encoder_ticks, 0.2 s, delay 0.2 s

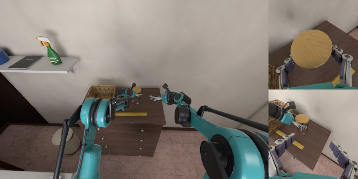R joints 7 16 132 36 46 134, 659 -151 274, 74 33 -59, 41 -91 0, 116. L joints -7 51 134 20 44 153, 811 18 133, 68 -32 -66, -43 -90 0, 97. Torso joints 309. Camera 60 2 872, 73 3 -68, 4 -100 0
2132,2230,3550,2453,2576,3569,116,1966,2624,3571,2273,2552,3790,97,309

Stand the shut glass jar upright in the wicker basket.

2132,2228,3550,2453,2576,3568,116,2000,2517,3499,2282,2552,3775,84,309
